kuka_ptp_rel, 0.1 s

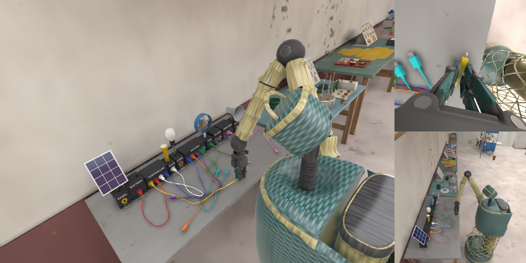R joints 149 21 15 139 -65 -29 165, 487 -195 51, 0 -1 -100, -98 18 0, 12. Torso joints 545. Base. Camera -153 532 976, 68 -51 -52, -66 -74 -14

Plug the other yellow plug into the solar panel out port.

PTP_REL {A1 0.08, A2 0.11, A3 0.18, A4 -0.11, A5 0.34, A6 -0.29, A7 -0.25}
GRIP(0.0)
